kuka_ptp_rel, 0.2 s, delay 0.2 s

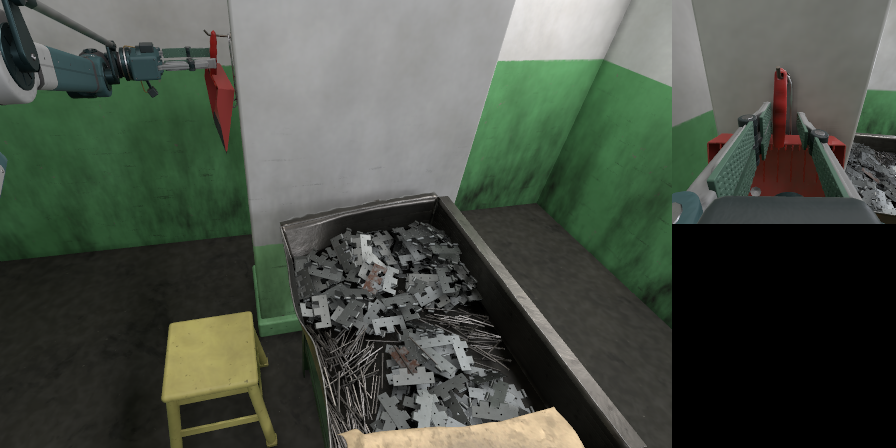R joints -49 71 111 -90 86 90, 1043 695 1185, 79 -61 -1, -61 -79 1, 44. Torso joints 239. Camera 185 -266 1561, 68 38 -63, 52 -85 6

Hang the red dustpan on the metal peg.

PTP_REL {A1 -1.38, A2 -0.17, A3 -0.34, A4 -0.22, A5 1.12, A6 0.66}
GRIP(48.7)
